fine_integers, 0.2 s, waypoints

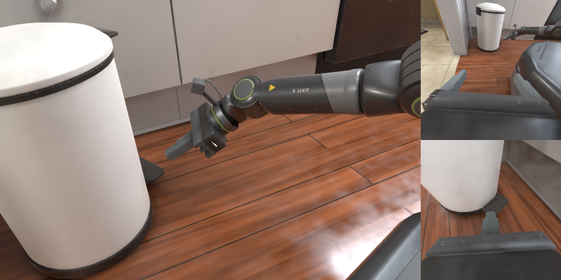R 570 -382 93, 75 33 -57, 47 -88 10, 0. L 254 327 291, 54 -76 -36, -81 -59 1, 110. Camera 271 68 488, 34 -75 -57, -93 -37 -7
56964,-38203,9293,-25720,-7170,-13823,0,25399,32657,29051,19949,-10135,13586,11000

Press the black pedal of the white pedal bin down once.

60766,-38315,8436,-26630,-5844,-12639,6,25337,32635,29095,19944,-10139,13603,11000
